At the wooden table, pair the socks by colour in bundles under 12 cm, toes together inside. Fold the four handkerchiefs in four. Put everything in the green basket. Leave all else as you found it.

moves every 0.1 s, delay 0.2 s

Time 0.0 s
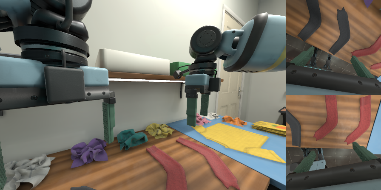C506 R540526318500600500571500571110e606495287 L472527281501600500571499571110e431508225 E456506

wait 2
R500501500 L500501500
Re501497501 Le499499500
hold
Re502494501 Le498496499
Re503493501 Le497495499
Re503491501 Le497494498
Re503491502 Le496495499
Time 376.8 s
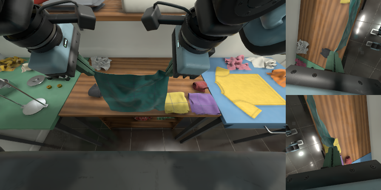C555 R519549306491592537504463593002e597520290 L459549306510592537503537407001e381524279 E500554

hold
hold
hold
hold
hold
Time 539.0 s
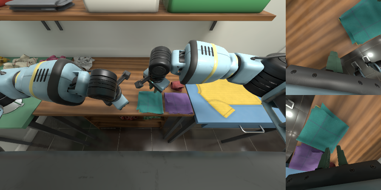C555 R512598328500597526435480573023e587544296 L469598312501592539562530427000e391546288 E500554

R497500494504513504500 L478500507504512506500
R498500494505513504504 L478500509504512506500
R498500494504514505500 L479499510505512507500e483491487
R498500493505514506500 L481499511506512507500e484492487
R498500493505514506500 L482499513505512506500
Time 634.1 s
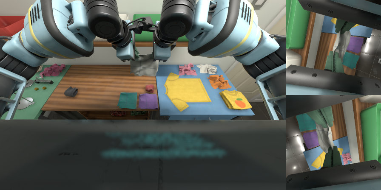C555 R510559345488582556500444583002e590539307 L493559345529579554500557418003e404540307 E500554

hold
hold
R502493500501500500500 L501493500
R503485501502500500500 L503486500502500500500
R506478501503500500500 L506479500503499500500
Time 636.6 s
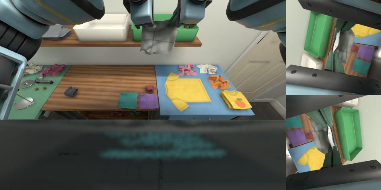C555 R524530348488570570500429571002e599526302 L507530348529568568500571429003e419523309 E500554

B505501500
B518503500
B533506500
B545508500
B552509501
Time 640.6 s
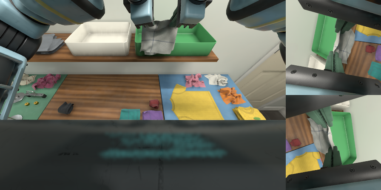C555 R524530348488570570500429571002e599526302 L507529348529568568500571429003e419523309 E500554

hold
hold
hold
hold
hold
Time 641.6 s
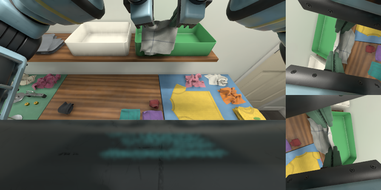C555 R524530348488570570500429571002e599526302 L507529348529568568500571429003e419523309 E500554

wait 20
R500501503 L500502504
R501503507 L500503507
R501505511499500500500 L501505511499500500500
R502506514498500500500 L501506514498500500500
R502507516498500500500 L501508516498500500500
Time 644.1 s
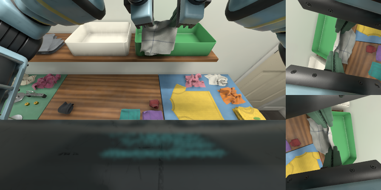C555 R524531350488570570500430571002e599527302 L507530350529568568500571429003e420524309 E500554

R502508517498500500500 L501508517498500500500
R501509517498500500500 L501508517498500500500
R501509516498501500500 L501509517498500500500
R502509516498501500500 L501509517498500500500
R502508516498500500500 L501509517498500500500
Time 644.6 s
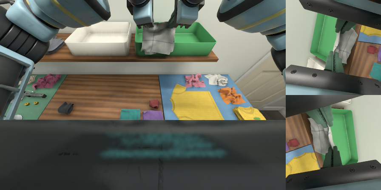C555 R525535359488574567500433574002e597530303 L508535359529571564500567426003e422527310 E500554

R503509517498500500500 L501509516497500500500
R503509517497500500500 L501509516497500500500
R502509516497500500500 L501509517497500500500
R501509516497500500500 L500509517497500500500
R501509516497500500500 L499509516497500500500
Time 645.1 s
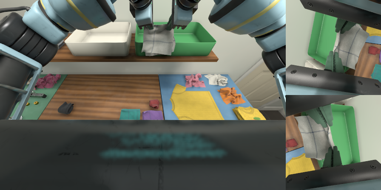C555 R526540368488577563500437578002e595532305 L509540368530574560500563422003e425529311 E500554

R501509516497500500500 L499509516497500501500
R501509516497500500500 L499509517497500501500
R501509516497501500500 L499509517497499500500
R501508515497501500500 L499508515497499500500
R501507513497500499500 L499506513497500500500
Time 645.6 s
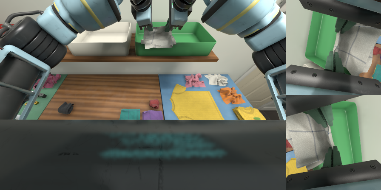C555 R526545377487581558500442581002e590534307 L509545378530578555499558419003e430531312 E500554

R501505509498500499500 L499505509498500500500
R501503506498500500500 L499503506
R501502503 L499501504
hold
hold
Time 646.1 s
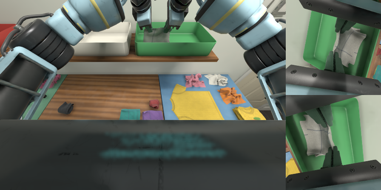C555 R526548383488583554500446584002e586534308 L509548383530580552500555416003e434532312 E500554

hold
R501500502 L499501502499500501500
R501502505 L499502505
R501504508499500500500 L499503508499499501500
R501506510 L499505510498499501500
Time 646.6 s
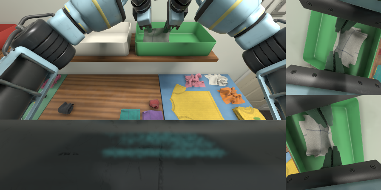C555 R526549384488583554500446584002e586534308 L509548384529581551499554416003e435532312 E500554

R500506512499500501500 L499506511498499501500
R501507512499500501500 L499506512499499501500
R501508512499500501500 L499507512499499502500
R501509512499500501500 L499508511499499502500
R501509511499500501500 L499508511499498502500
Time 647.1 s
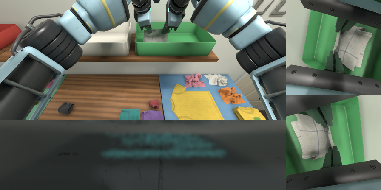C555 R526553390486584552500448585002e582536310 L509552390527583549499551414003e441532312 E500554

R501509511499499501500 L499509511
R501510511499499501500 L499509511500499501500
R501511511 L499510511500499501500
R501511509 L499510510499499501500
R501511508499500500500 L499511508
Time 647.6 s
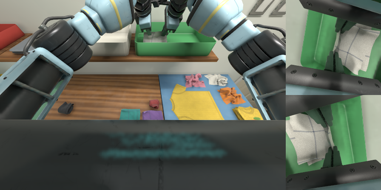C555 R526558396483585550500450586002e578538311 L509557396525584548500550413003e449532311 E500554

R501511507 L499510506499500501500
R501510505499500500500 L498510506
R501508503 L499507504
R501505502 L499505503
L499503501
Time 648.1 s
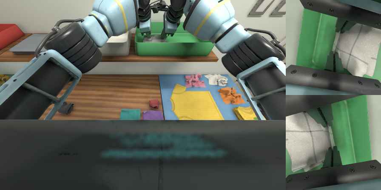C555 R526564400483586548500451587002e575540311 L509563399524585547500549413003e455533310 E500554

R501501501
hold
hold
L499500501
hold
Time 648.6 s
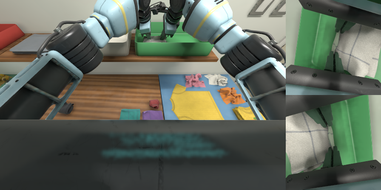C555 R526565400483586548500451587002e575540311 L509564400524585547500549413003e455533310 E500554

R501500500499501500511 L499500500499500500511
R501499501 L499500501
R500498502500500500500 L500499503
R500498503 L501497503
R501497503 L501497502
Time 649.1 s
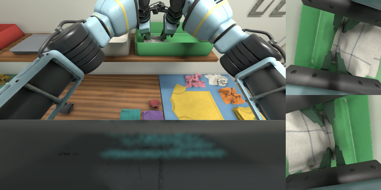C555 R526564401483586548501452587013e574539311 L509564400524585546500548412014e458532309 E500554

R500498501 L500498502
hold
hold
hold
hold
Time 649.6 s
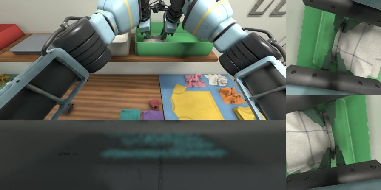C555 R526564401483586548501451587013e573539311 L509563401524585546500548412014e462530307 E500554

hold
hold
L500500499
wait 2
L500500500
hold
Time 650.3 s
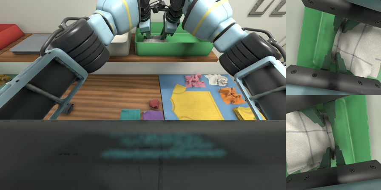C555 R526564401483586548501451587013e573539311 L509563401524585546500548412014e461530308 E500554

hold
hold
R500498504503500500500 L500498504503500500500
R501495508506499500500 L500495509506500500500
R501491512508499500500 L500491512509500500500
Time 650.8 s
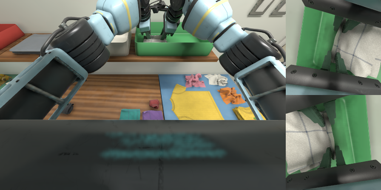C555 R526563402483585550501450586013e573539312 L509562402524584548500550413014e460530308 E500554

R501487513509500499500e502494499 L501487513511500499500
R500483512510501499500 L499485512510500499500
R500480509509501499500 L498482509508501499500
R501479502506501498500 L499480503506501498500
R502479496503502498500 L499480497504501498500
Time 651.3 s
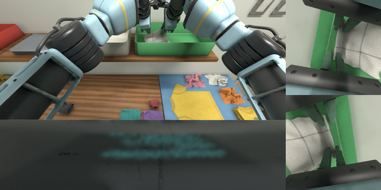C555 R527556408484576563500436577013e574537311 L509555408526575561500564423014e455531310 E500554

R502481492502502499500 L498482492502502499500e479494503
R502481489502501499500 L498482490501502499500
R502484487 L498484488501501499500
R502486487 L498486487
R502488486 L497489487
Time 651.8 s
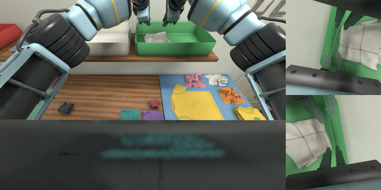C555 R528545403488574567500433574013e578533310 L508545403529571564500567426014e445528311 E500554

R502489485 L498490486
R501490484 L499490484499500500500
R502491483499500500500 L499490482
R502492481 L498492480499500499500
R502493480498500500500 L498494480498500500500
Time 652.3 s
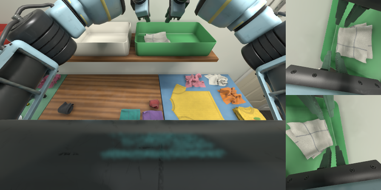C555 R529539395488574566500433574013e584531308 L506539395529571564500567426014e436527311 E500554

R501495480 L498495481498500500500
R501497483498500500500e510495496 L500496482
R501499487e507496497 L499498486498500500500
R501499491 L499499491
R501499495 L499499496
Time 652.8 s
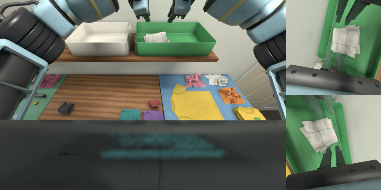C555 R529537385488576564500435576013e590529306 L506536385529573562500565424014e430526311 E500554

R500501499499500500500
hold
hold
hold
L501500499
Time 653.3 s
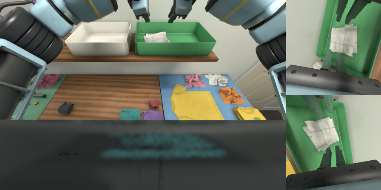C555 R530537384488576564500436577013e590530306 L505536384529573562500564424014e429526311 E500554

R499500494 L500500494
R497500485501500501500 L498500485501499501500
R495500474502499501503 L495500475502498502503e484496497
R494500465502499501500 L492500465502498503500
R491500459502498502505 L490501458501498504500
R489503457 L489504457500497504500
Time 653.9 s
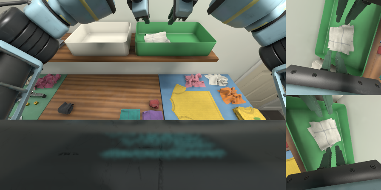C555 R528537376487575565500434575017e595531304 L504536376526572564500566425017e423525310 E500554

R488503459500499502500 L488503459500497503503
R487502462 L486503462500498502500
R485506465499499501505 L485506465499499502504
R483510468498499500500 L484511467497500501500
R482519470496500500505e492501505 L482520469496500500504e478507495
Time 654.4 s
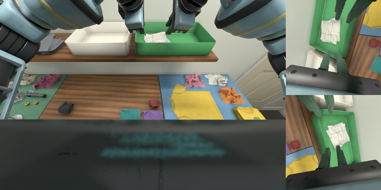C555 R522538354483573567501433574023e598532303 L497538354520572566500568426024e413525308 E500554

R479529471494500500500 L480529471494500500500
R478537473493500500504 L478537473492500500505
R478541476492500500500 L479541476491500500500
R480543480491500500504 L481543481491500501504
R482542485491500500500 L483543485491500501500
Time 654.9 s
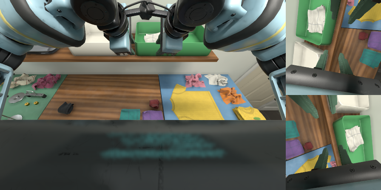C555 R511552338483578560500440580032e592537306 L486552337520578559500560420033e400533305 E500554

R484541489492500500503 L485541489492500500503
R484542491492500500500 L486541491492500500500
R485542492492500500503 L487542492492500500503
R486543493491499500500 L488543493491500500500
R487544494491499500503 L489544494491500500503e488519490
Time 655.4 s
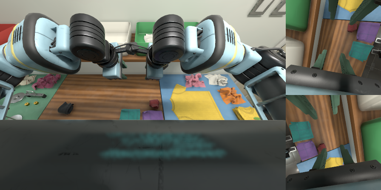C555 R502576330483587546501453588043e584550309 L477575330519587546500547412043e391547300 E500554

R488544494491500500500 L490544494491500500500
R488545494491500500504 L490545495491500500504
R488545495491500500500e491521497 L490546496491500500500
R488545497491500500500 L491545496490500500500
R489544498490500500500 L492544497490500500500
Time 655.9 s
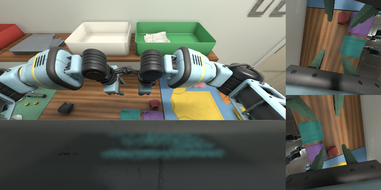C555 R494600327483594530500469595049e579563308 L472600327519593530500531405050e385558294 E500554

R491544498489500500500 L492544498489500500500
R491543498489500501500 L492543499489500500500
R491544499488500501500 L492544500488500500500
R491543501488500500500 L493543500488500500500
R492541502488500500500 L493541501488500500500e508513500
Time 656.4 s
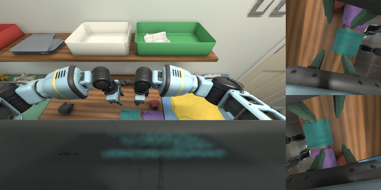C555 R489625326483598511500489599049e573575305 L467625326519598510500511401050e385568291 E500554

R493536501489500500500 L495536502489500500500e509511502
R494530501491500500500 L496530502491500500500e509510502
R496521501494500500500 L498522501494500500500
R498512501497500500500 L498512501496500500500
hold
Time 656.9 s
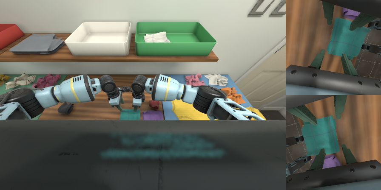C555 R485645326483598490500510599049e564583301 L464644327519598490499490400050e390575291 E500554

hold
hold
R501503501499500500500 L500503500
R501507501498500501500 L501507501499500500500
R501511501498500501500 L502511501498500500500
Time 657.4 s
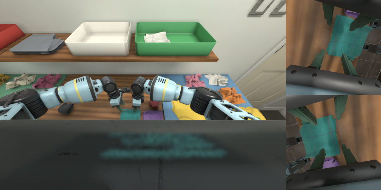C555 R484647327483598488500512599049e563583301 L464647327519597488499488401050e391575292 E500554

R501513501498500500500 L502512501498499500500
R501514501 L501514500
R500515500499500500500 L500515500
R500515500 L500515500
R500513500 L500513501
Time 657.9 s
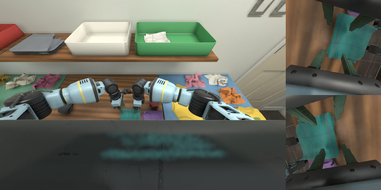C555 R485653327482597485500515599049e561586299 L465653327519597485500485401050e394579292 E500554

R500509500 L500509500
R500506500 L500506500
R500503500 L500503500
hold
hold
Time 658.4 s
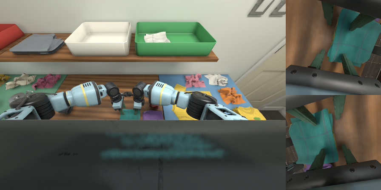C555 R485659327482597484500516599049e559588298 L465659327519597485500485401050e395581291 E500554

L500500500
R500502500 L500501500
R500503499 L500503500499501501500
L500503500
R500502500 L500502501
L500502500
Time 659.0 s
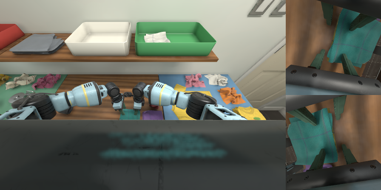C555 R485659327482597485500516599050e559588298 L465660327518597484499484401049e396581292 E500554

hold
hold
R500502499500500500495 L500502500500500500495
R500502498499500500500 L500502499499500500500
R500502497498500500490 L500502497497500499489
R500502496497500500500 L500502496497500499500
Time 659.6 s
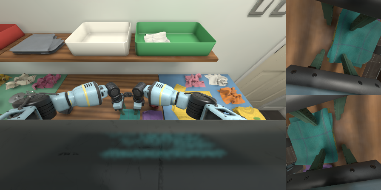C555 R485659327482597485500515599045e559588298 L465660327518597485500485401044e396581292 E500554

R500501495496500500494 L500501494496500500493
R500501494496500500500 L500502493495500500500
R500501494496500500493 L500502494496500500494
R500501494495500500500 L500502494495500500500
R500501495494500500493 L501501494494500500493
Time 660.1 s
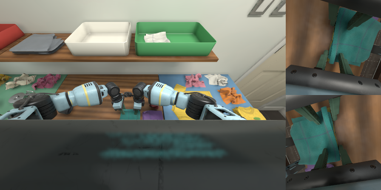C555 R485659326482596480500520598027e559589298 L465660326519596480500480402027e396582292 E500554

R500501495494500500500 L501502494494500500500
R500501496495500500500 L500501495495500500500
hold
hold
hold
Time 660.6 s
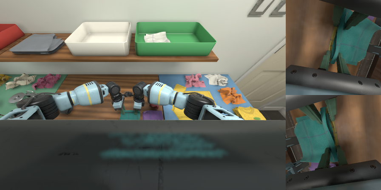C555 R485659324482594472500528596020e557589298 L465659324519594472500471404020e398582292 E500554

R500501497499500500494 L500502497499500500494
R500501496 L500502496
R500501496500500500496 L500501497500500500495
R500501498 L500502497
R500502499500500500494 L499502498500500500494
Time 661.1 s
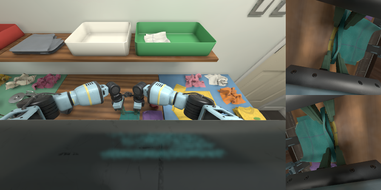C555 R485659323482594472500529596012e557589298 L465659323519594471500471404013e398582292 E500554

R500502499500500500494 L499502498500500500494
R501502499500500500495 L499503499500500501495
L499503500500500501495
hold
hold
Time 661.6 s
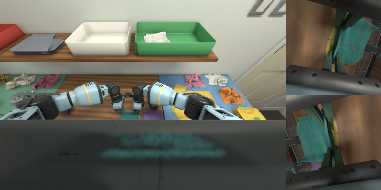C555 R484659322482594472500529596008e557589298 L465659322519594471499470405008e398582292 E500554

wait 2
R501502500 L498502500
R501501500 L498501500
R501500501 L498500501
R501499501 L498500501
R501498501 L499499501
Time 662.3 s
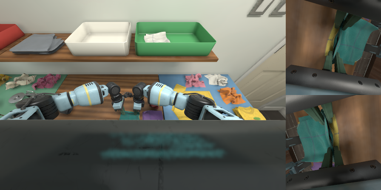C555 R484659322482594471500529596007e558589298 L465659322519594470499470405008e397582292 E500554

R501496501 L499497501
R501495501 L499495501
R501494501 L499494501
R500493500 L499493501
R500494500 L499494501
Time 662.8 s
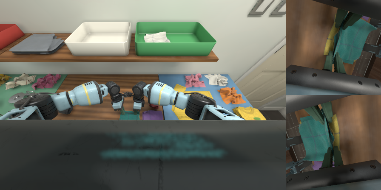C555 R485657322482594472500529596006e559589298 L465657322519594471500470404007e397581292 E500554

R500497500 L500497500
L500499499
hold
hold
R501502500 L500503500
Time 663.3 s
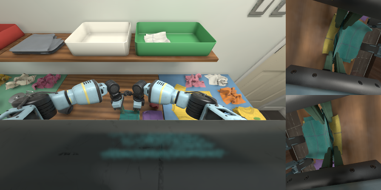C555 R485654322482594472500529596006e559588298 L465655322519594471500471404007e396581292 E500554

R501505500 L500505500
R500506499 L500506500
R500505499500500500508 L499505500500500500507
R500503501 L499503501
R500502502500500500505 L500501502500500500507
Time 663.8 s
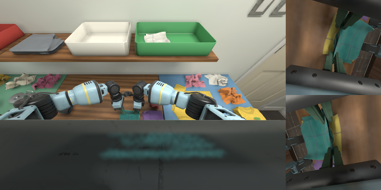C555 R485656322482594472500529596015e559589298 L465657322519594471500471404013e397581292 E500554

R500500503 L501500503
R500500503 L501500503
hold
hold
hold
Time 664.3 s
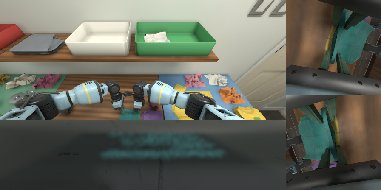C555 R485657323482594472500529596020e558589298 L465657323519594471499471404020e398582292 E500554

R500498500 L499498500
R500496500500500500494 L499496500500500500494
R500497499 L500497499
R500499497499500500493 L501500497500500500490
R500500496 L500501496
R500500497500500500494 L500500496500500500495
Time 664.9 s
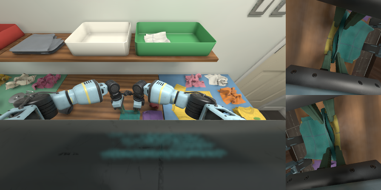C555 R485656323482594471500529596012e558588298 L465656323519594471500471404009e397581292 E500554

R500501498500500500494 L500500497500500500495
R500501498500500500495
R500500499500500500495 L500501499
R500500500500500500495
R500500500
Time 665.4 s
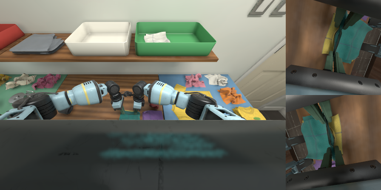C555 R485656322482594471500529596010e559589298 L465656322519594471500471404005e396581292 E500554

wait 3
R500499500 L500499500
R500498500 L500498500
R500497500 L500497500
R500496500 L500496500
R500495500 L500495500
R500494500 L500494500
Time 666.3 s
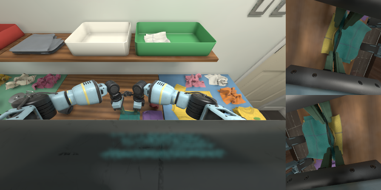C555 R485654321482594471500529596010e559588298 L465654321519594471500471404005e396581292 E500554

R500493500 L500493500
R500494500 L500493500
R500496500
hold
hold
